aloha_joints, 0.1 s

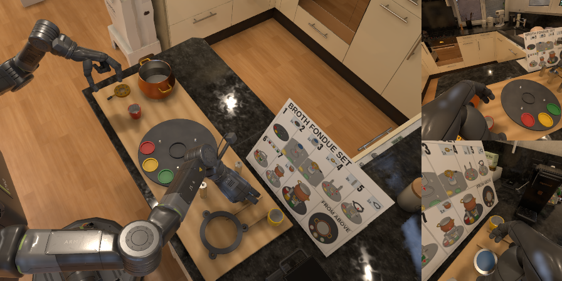R joints 83 34 -98 69 44 -78 134, 656 -321 81, 41 7 -91, 17 -98 0, 74, tips 15 2 124, 24 91 126, 6 91 125, -10 40 66, -21 39 60. L joints 42 43 -15 124 63 -90 57, 440 171 248, 0 -53 -85, -100 0 0, 66, tips 15 -7 124, 23 -87 126, 6 -88 125, -10 -41 66, -21 -39 60. Torso joints 388. Base. Camera 310 -640 1074, 30 45 -84, 84 -55 0
[0.730, 0.748, -0.271, 2.159, 1.107, -1.571, 0.998, 0.68, 0.015, -0.007, 0.124, 0.023, -0.087, 0.126, 0.006, -0.088, 0.125, -0.010, -0.041, 0.066, -0.021, -0.039, 0.060, 1.447, 0.593, -1.703, 1.202, 0.767, -1.362, 2.339, 0.77, 0.015, 0.002, 0.124, 0.024, 0.091, 0.126, 0.006, 0.091, 0.125, -0.010, 0.040, 0.066, -0.021, 0.039, 0.060, 0.388, 0.000, 0.000, 0.000]

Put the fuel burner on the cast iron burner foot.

[0.731, 0.748, -0.271, 2.158, 1.107, -1.571, 0.998, 0.68, 0.015, -0.007, 0.124, 0.023, -0.087, 0.126, 0.006, -0.087, 0.125, -0.010, -0.041, 0.066, -0.021, -0.039, 0.060, 1.437, 0.587, -1.738, 1.185, 0.770, -1.327, 2.361, 0.77, 0.015, 0.002, 0.124, 0.024, 0.091, 0.125, 0.006, 0.091, 0.125, -0.010, 0.040, 0.066, -0.021, 0.039, 0.059, 0.387, 0.000, 0.000, 0.000]
